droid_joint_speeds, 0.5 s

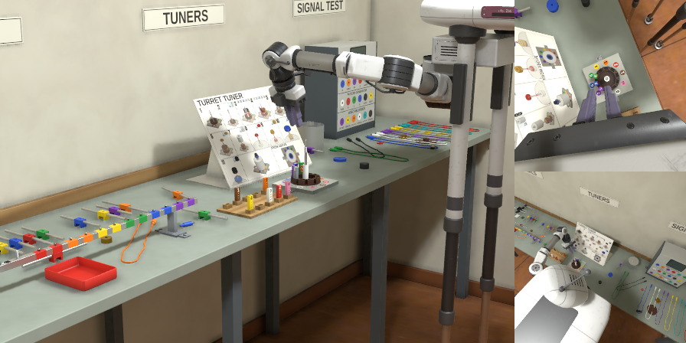R joints -98 105 86 93 54 99 103, 568 328 203, -6 -37 -93, -98 18 -1, 17. Torso joints 563. Base. Camera -793 2336 659, 58 -78 -24, -80 -60 -1

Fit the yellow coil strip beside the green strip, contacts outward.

[-0.37, 0.13, 0.08, -0.08, -0.08, -0.50, -1.16, 0.82, 0.000, 0.000, 0.000, 0.000]
